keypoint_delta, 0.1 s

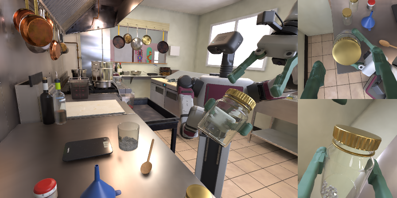R 186 122 353, -25 -38 -89, -77 -47 42, 76. L 244 42 372, -58 79 -17, -43 -12 89, 90. Camera 456, 1 24 97, 100 -4 0

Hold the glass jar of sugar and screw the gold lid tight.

R500500500487491507512507494 L487515497502501495498500504
